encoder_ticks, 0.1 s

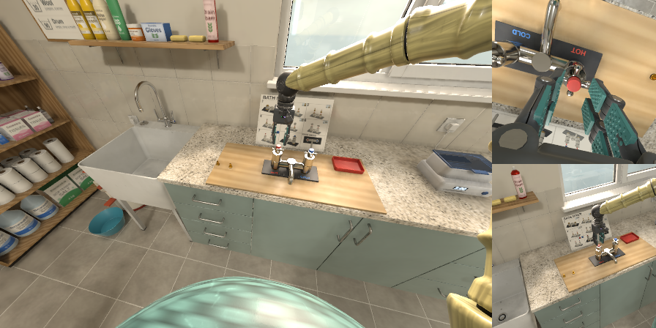R joints 133 15 41 92 -44 -64 49, 783 -38 204, -1 0 -100, 6 100 0, 36. Torso joints 657. Base. Camera 133 13 612, 74 12 -66, 16 -99 0
3559,2223,2516,3090,1552,1325,2608,36,657,0,0,2048

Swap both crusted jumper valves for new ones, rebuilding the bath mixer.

3555,2220,2513,3092,1550,1332,2609,36,656,0,0,2048
